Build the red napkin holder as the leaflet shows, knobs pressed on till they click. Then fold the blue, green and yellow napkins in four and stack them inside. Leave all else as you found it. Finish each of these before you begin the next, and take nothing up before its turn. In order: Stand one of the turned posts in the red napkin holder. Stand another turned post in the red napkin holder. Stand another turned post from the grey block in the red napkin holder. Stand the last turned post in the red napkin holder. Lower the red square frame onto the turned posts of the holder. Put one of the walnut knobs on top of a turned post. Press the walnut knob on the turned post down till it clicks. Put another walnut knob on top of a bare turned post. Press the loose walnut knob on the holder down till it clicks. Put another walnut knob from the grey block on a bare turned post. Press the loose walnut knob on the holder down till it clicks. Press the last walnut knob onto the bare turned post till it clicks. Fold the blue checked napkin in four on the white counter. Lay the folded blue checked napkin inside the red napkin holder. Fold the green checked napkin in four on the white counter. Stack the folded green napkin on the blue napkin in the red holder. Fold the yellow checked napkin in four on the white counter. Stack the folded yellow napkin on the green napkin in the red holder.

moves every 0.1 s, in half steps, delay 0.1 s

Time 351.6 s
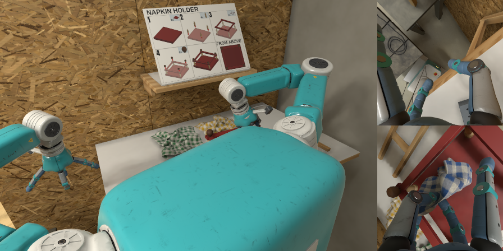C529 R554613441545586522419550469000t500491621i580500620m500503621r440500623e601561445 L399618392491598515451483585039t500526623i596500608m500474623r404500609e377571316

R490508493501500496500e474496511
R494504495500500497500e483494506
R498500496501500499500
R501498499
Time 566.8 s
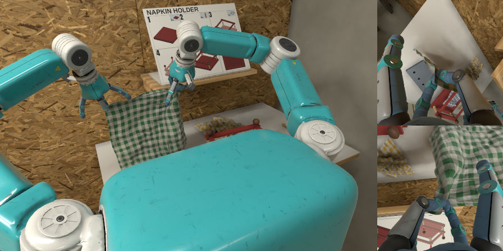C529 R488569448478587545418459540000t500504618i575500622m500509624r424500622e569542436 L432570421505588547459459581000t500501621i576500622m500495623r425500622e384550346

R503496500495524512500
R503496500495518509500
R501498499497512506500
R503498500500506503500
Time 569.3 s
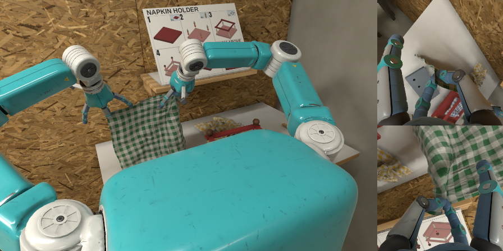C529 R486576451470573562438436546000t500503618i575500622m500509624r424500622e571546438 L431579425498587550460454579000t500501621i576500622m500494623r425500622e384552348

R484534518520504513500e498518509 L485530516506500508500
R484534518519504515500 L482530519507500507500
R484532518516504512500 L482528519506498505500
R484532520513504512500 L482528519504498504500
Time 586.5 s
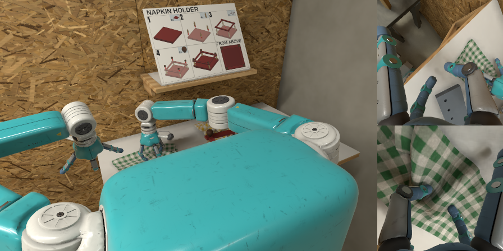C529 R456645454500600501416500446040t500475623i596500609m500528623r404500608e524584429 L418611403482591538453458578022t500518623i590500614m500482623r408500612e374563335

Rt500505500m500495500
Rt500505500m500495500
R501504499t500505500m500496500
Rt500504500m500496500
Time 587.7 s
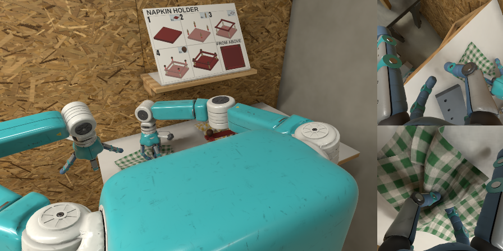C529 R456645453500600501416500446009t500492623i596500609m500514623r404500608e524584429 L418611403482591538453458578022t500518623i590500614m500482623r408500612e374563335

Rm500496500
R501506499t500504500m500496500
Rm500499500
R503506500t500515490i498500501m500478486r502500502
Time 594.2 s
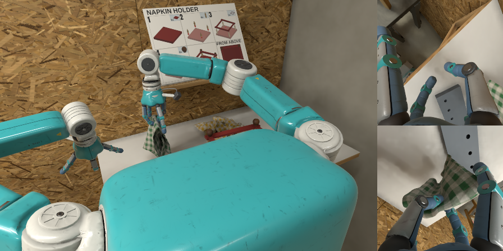C529 R468594436500600500411500454000t500498622i571500623m500511622r429500624e538556434 L418611403482591537453459578022t500518623i590500614m500482623r408500612e374563335

R557464476504502501500
R565460473504504501500
R568458473504504501500e563472509
R567460475504502501500e568458500
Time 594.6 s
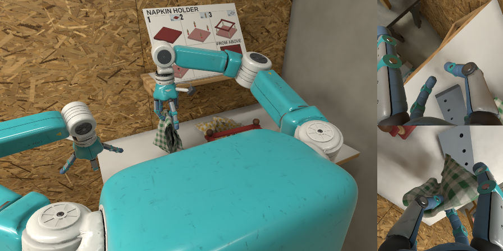C529 R482586431498600504410500456000t500498622i571500623m500511622r429500623e553550437 L418611403482591538453458578022t500518623i590500614m500482623r408500612e374563335

R570466477504502501500e569462499
R573474480501504501500e569480501
R577480484500504500500e571492503
R579484488499504499500e574496500
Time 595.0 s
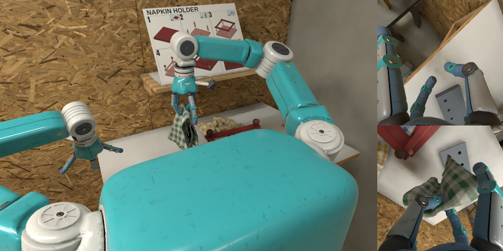C529 R496581427496600506409499458000t500498622i571500623m500511622r429500623e565545437 L418611403482591538453458578022t500518623i590500614m500482623r408500612e374563335

R580486490499504499500
R579488491500504500500
R579490497500504500500
R579492502
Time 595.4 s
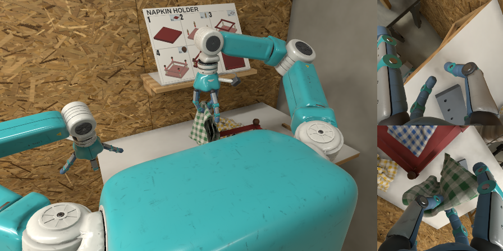C529 R513578425496600506408499461000t500498622i571500623m500511622r429500623e581544437 L418611403482591538453458578022t500518623i590500614m500482623r408500612e374563335

R577494511499502499500
R574494520499502499500
R575496525
R576498527499502499500e574510470
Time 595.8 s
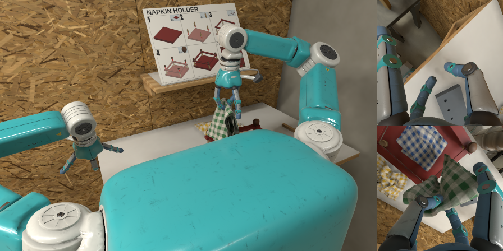C529 R532577430497600505407499462000t500498622i571500623m500511622r429500623e602548432 L418611403482591538453458578022t500518623i590500614m500482623r408500612e374563335

R575498528e572508466
R575496528
R573498530499500499500
R573498530
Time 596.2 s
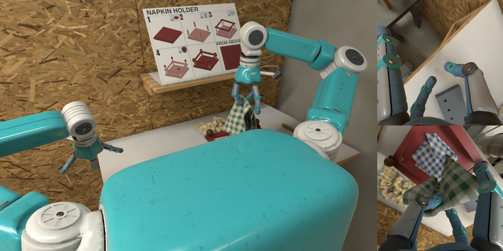C529 R548578436497600504407499463000t500498622i571500623m500511622r429500623e617550424 L418611403482591538453458578022t500518623i590500614m500482623r408500612e374563335

R573498530500502497500
R575500528498502496500
R573500530498500496500
R573500530500500494500
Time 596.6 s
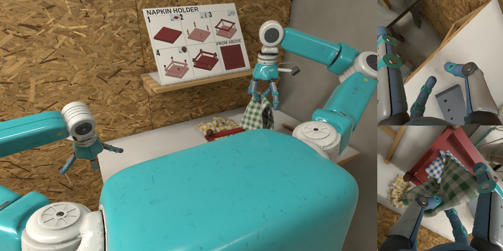C529 R565578443500600503407501463000t500498622i571500623m500511622r429500623e627552416 L418611403482591538453458578022t500518623i590500614m500482623r408500612e374563335

R573500530500500494500
R572502528498500496500
R568506527500500494500
R560512526
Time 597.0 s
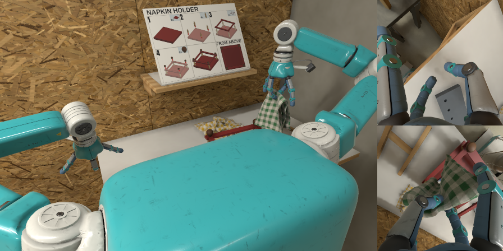C529 R579579448503600502407503463000t500498622i571500623m500511622r429500623e632553410 L418611403482591538453458578022t500518623i590500614m500482623r408500612e374563335

R552522521501500496500
R540532515503500494500
R529538510504500493500
R520542505504500493500
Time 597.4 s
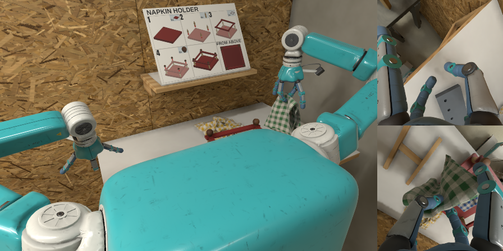C529 R589585453507600503407508463000t500498622i571500623m500511622r429500623e636553404 L418611403482591538453458578022t500518623i590500614m500482623r408500612e374563335

R511544502504500493500
R507544501504500493500
R503538500504500493500
R500530497503500494500
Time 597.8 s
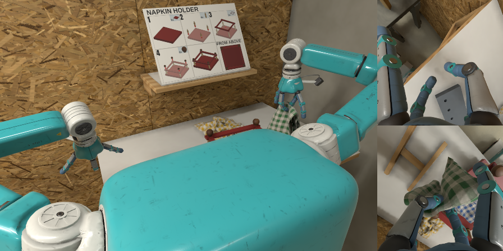C529 R592595454513599506408514464000t500498622i571500623m500511622r429500623e637554402 L418611403482591538453458578022t500518623i590500614m500482623r408500612e374563335

R497520497501500496500
R499512499
R499504499501500499500
R500500497
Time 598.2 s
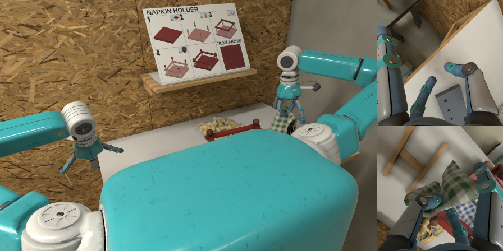C529 R591599454515599507408517464000t500498622i571500623m500511622r429500623e637554402 L418611403482591538453458578022t500518623i590500614m500482623r408500612e374563335

hold
hold
hold
hold
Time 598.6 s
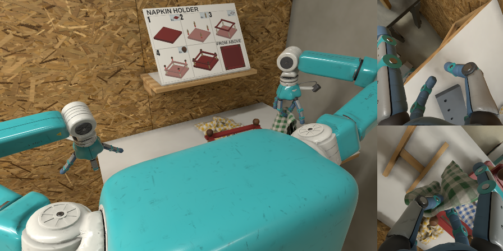C529 R591600454516598507408517464000t500498622i571500623m500511622r429500623e637554402 L418611403482591538453458578022t500518623i590500614m500482623r408500612e374563335

hold
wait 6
R496498496501500499500
R490500493503500497500
R478504488504500493500
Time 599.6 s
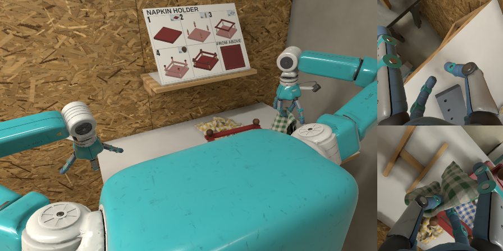C529 R591600453516598508409518464000t500498622i571500623m500511622r429500623e637555403 L418611403482591538453458578022t500518623i590500614m500482623r408500612e374563335

R468506484505500488500
R464506483507500487500
R462508482508500486500
R461508480508500486500
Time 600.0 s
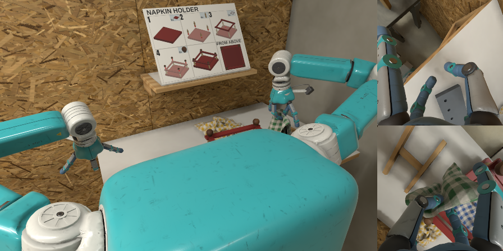C529 R584601450525596512410527465000t500498622i571500623m500511622r429500623e633556410 L418611403482591538453458578022t500518623i590500614m500482623r408500612e374563335

R461508480507500487500
R462508482507500487500
R462510482508500486500e461506545
R462512482505500486500
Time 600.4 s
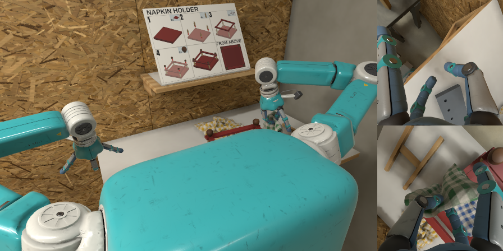C529 R576604447535592517414538467000t500498622i571500623m500511622r429500623e626559420 L418611403482591538453458578022t500518623i590500614m500482623r408500612e374563335

R462512482505500486500
R464516483507500487500e448500542
R463516485507500487500e445494539
R463516485505500488500e443490535
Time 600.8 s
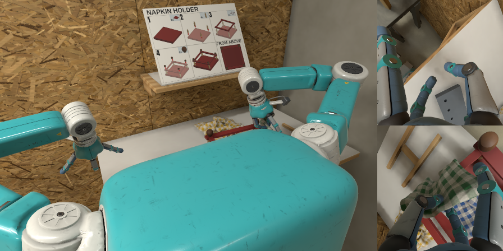C529 R567607443544587521419549469000t500498622i571500623m500511622r429500623e615559429 L418611403482591538453458578022t500518623i590500614m500482623r408500612e374563335

R464518483505500488500e443490532
R465518484e447488525
R465518484e453488519
R465518484e458488516
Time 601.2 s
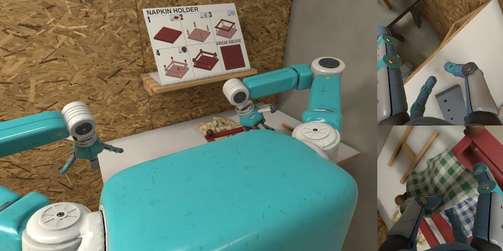C529 R559612440550583524422555470000t500498622i571500623m500511622r429500623e603556435 L418611403482591538453458578022t500518623i590500614m500482623r408500612e374563335

R467518486499502504500e461484510
R467516486496502507500e465482506
R465516484495500509500e470486505
R465514484496500510500e473488505
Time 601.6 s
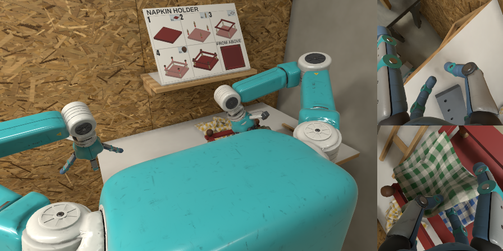C529 R552616437547585522420552470000t500498622i571500623m500511622r429500623e595553437 L418611403482591538453458578022t500518623i590500614m500482623r408500612e374563335

R467512486495500512500e479496505
R471514487492500514500e492502503
R477516487492500517500
R483516489491500522500
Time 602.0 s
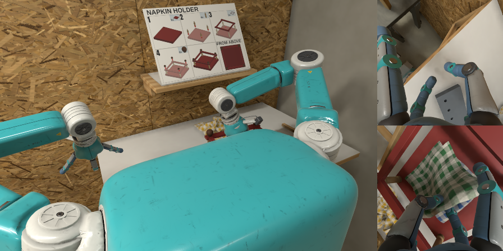C529 R544620435539590518416543468000t500498622i571500623m500511622r429500623e593553438 L418611403482591538453458578022t500518623i590500614m500482623r408500612e374563335

R487516493490500523500
R493518496490500523500e538522494
R496520496490500523500e539526493
R497520497490500523500
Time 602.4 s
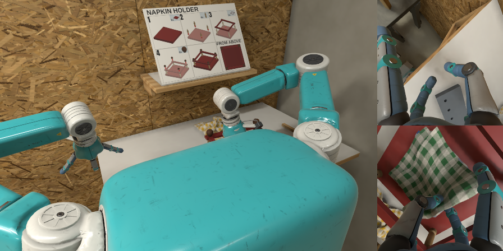C529 R541625433523597511410526465000t500498622i571500623m500511622r429500623e600557437 L418611403482591538453458578022t500518623i590500614m500482623r408500612e374563335

R500518497490500520500
R500512497492500514500
R500508497496500510500
hold
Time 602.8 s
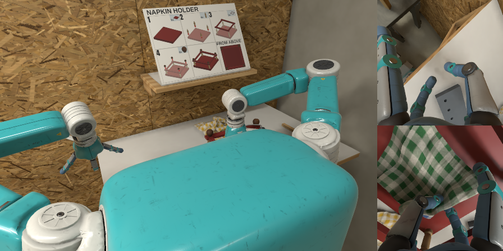C529 R541628433510599505407511464000t500498622i571500623m500511622r429500623e606560435 L418611403482591538453458578022t500518623i590500614m500482623r408500612e374563335

hold
hold
Rt500512488m500475482
Rt500486500m500509501
Rt500482501m500511501
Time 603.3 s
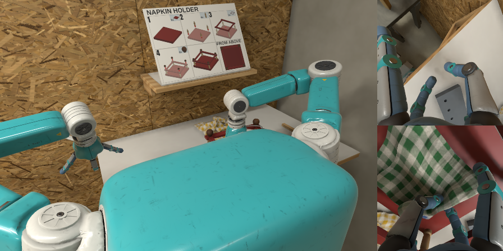C529 R541629433509599505407510464000t500497621i571500623m500510621r429500623e606560434 L418611403482591538453458578022t500518623i590500614m500482623r408500612e374563335

Rt500481502
hold
Rt500494501m500504501
hold
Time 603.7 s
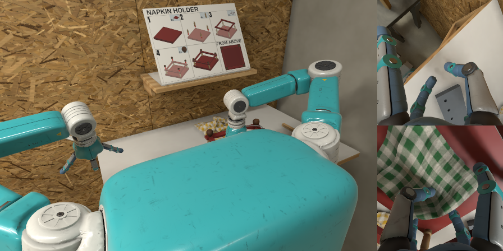C529 R541629433509599505407510464028t500478623i571500623m500520623r429500623e606560434 L418611403482591538453458578022t500518623i590500614m500482623r408500612e374563335

Rm500502501
Rm500503501
Rm500503501
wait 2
R499494499m500500499
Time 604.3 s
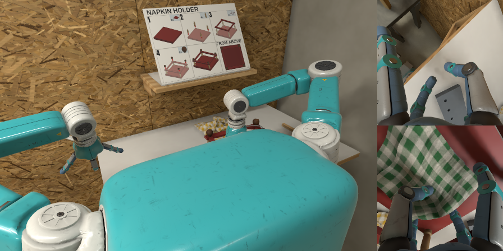C529 R541629433509599505407510464033t500476623i571500623m500523624r429500623e606560434 L418611403482591538453458578022t500518623i590500614m500482623r408500612e374563335

R497492497501500499500m500499499
R493486496501500496500m500497498
R488482495501498496500
R486478492501498496500
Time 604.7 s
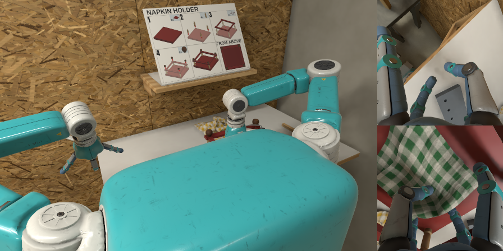C529 R540627433511599505407512464030t500476623i571500623m500520622r429500623e604559435 L418611403482591538453458578022t500518623i590500614m500482623r408500612e374563335

R487476491503500494500m500502501
R490470493m500505503
R491464495501500496500m500507504
R496458499500500500500m500508504
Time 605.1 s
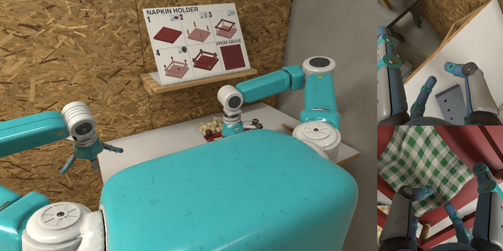C529 R537622431514599506408515464031t500476623i571500623m500521623r429500623e600556436 L418611403482591538453458578022t500518623i590500614m500482623r408500612e374563335

R501452501499500504500m500502501
R507446504499500507500m500498499
R512444508498502509500m500496498
R516444515498508511500m500497498
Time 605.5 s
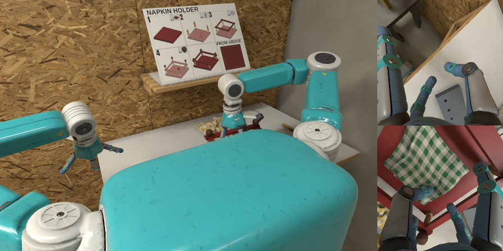C529 R537613432511599506408513464035t500476623i571500623m500525625r429500623e603553434 L418611403482591538453458578022t500518623i590500614m500482623r408500612e374563335

R524444522499512513500
R529448524502514513500m500499499
R529452524503514514500
R522464518503510511500
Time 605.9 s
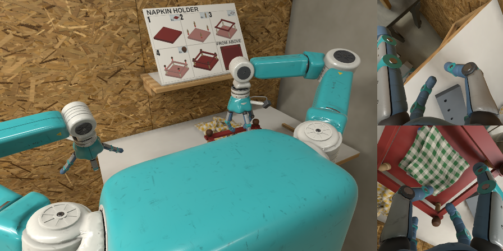C529 R543600437501600505404503472032t500476623i571500623m500522623r429500623e615550425 L418611403482591538453458578022t500518623i590500614m500482623r408500612e374563335

R513476512502506507500
R506486505
R503494500500502500500
hold
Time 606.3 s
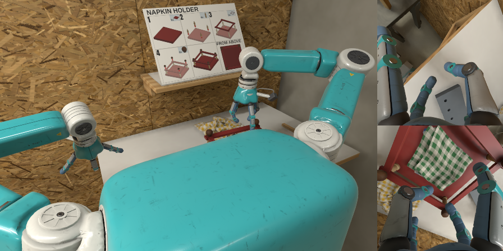C529 R545596439497600506403498476032t500476623i571500623m500522623r429500623e618550423 L418611403482591538453458578022t500518623i590500614m500482623r408500612e374563335

hold
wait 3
R499500499
hold
hold
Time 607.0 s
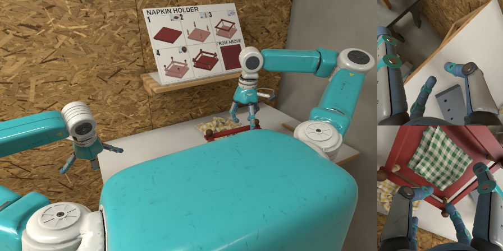C529 R545596439497600506403499477032t500476623i571500623m500522623r429500623e618550424 L418611403482591538453458578022t500518623i590500614m500482623r408500612e374563335

hold
R500496503501504501500t500503499i525500485m500496499r475500485
R499496507501512501500t500512495i522500488m500483492r478500488
R496498516500522503500t500504499i522500487m500494498r478500487
R492498523502528504500t500512494i506500496m500483491r494500496
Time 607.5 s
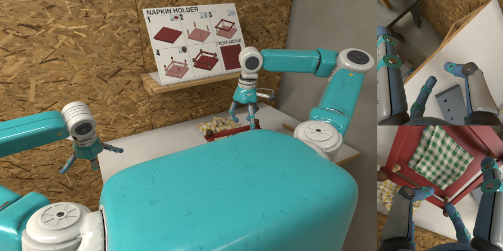C529 R545596441497600507402498483018t500483621i590500614m500514620r411500614e617550424 L418611403482591538453458578022t500518623i590500614m500482623r408500612e374563335

R491498527503532506500t500496503i504500496m500509504r495500496e496494502
R493496529505536507500i502500498m500509504r498500498
R491496527503536506500
R490498529502536507500i502500498
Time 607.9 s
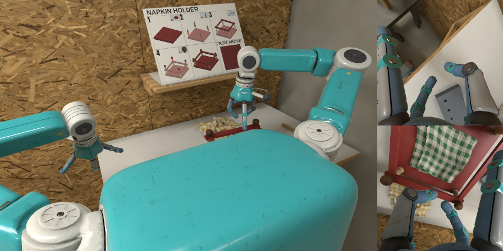C529 R543596447494599510400494508021t500482623i593500611m500516622r405500610e616550425 L418611403482591538453458578022t500518623i590500614m500482623r408500612e374563335

R490498529502536507500i502500498
R493496529503536506500i503500497
R493496529503536506500i503500497
R491500527503536506500
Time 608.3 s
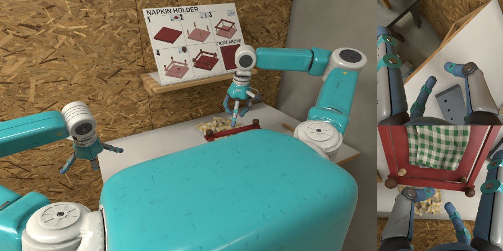C529 R541596454493599513407489534026t500480623i592500612m500520623r404500608e613550427 L418611403482591538453458578022t500518623i590500614m500482623r408500612e374563335

R491506527502536507500
R493510526502536507500
R494514524502534507500i506500495
R492516523500534508500
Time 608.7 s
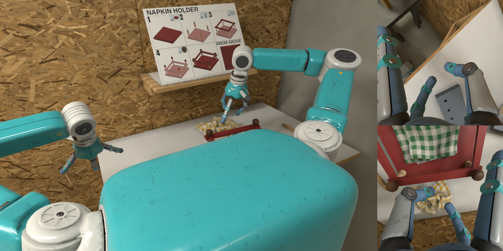C529 R539598459492598516418485555026t500480623i592500612m500520623r404500608e612551428 L418611403482591538453458578022t500518623i590500614m500482623r408500612e374563335

R491516524500536508500i503500497
R493516526500536508500i502500498e492502506
R494518524500536508500e493502505
R494518524500536508500i503500497
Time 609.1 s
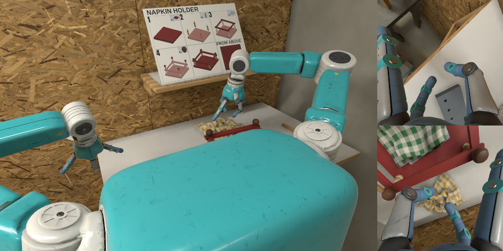C529 R537602465491598518437480575026t500480623i594500610m500520623r404500608e610552430 L418611403482591538453458578022t500518623i590500614m500482623r408500612e374563335

R492520523500534508500
R492522523500534508500
R493532526499534507500i502500498
R491544524497532506500
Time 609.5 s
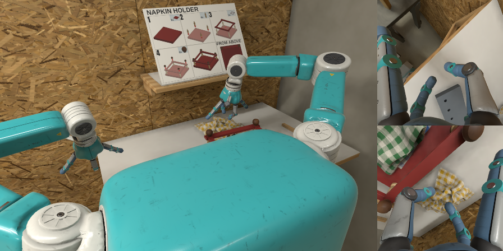C529 R536607471490597521460477589026t500480623i594500610m500520623r404500608e608554431 L418611403482591538453458578022t500518623i590500614m500482623r408500612e374563335

R490554526497532506500
R490560526496532507500
R491560524495528506500
R491558522494522503500i502500498e477522517
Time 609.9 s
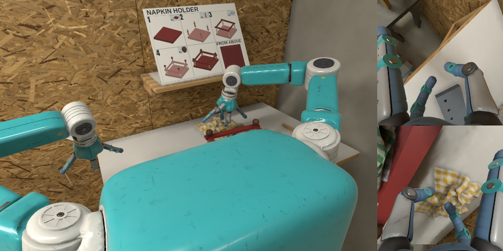C529 R533619477490597521484478596026t500480623i594500611m500520623r404500608e604559435 L418611403482591538453458578022t500518623i590500614m500482623r408500612e374563335

R492552517493516499500
R492546514491510498500
R495544512491506498500i502500498
R498540511491504498500
